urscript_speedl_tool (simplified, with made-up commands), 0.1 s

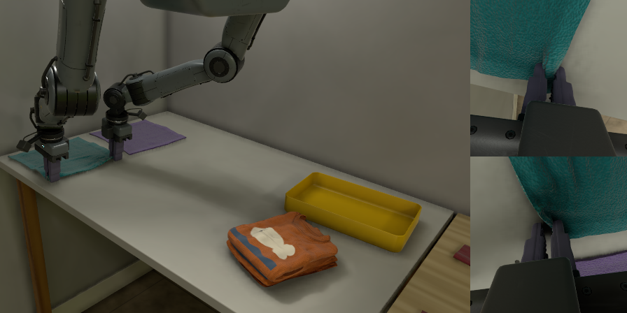R -353 598 1314, -9 99 8, -77 -13 63, 11. L -494 597 1145, -10 99 8, 77 13 -63, 10. Base. Camera 612, 2 40 92, 100 -6 0

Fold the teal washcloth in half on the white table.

right: speedl(in_tool([0.001, 0.011, 0.002, -0.02, -0.02, -0.01]), a=5)
right: rq_move(231)
left: speedl(in_tool([-0.002, -0.011, 0.002, 0.09, 0.00, 0.00]), a=5)
left: rq_move(234)
set_base([0.000, 0.000, 0.00])
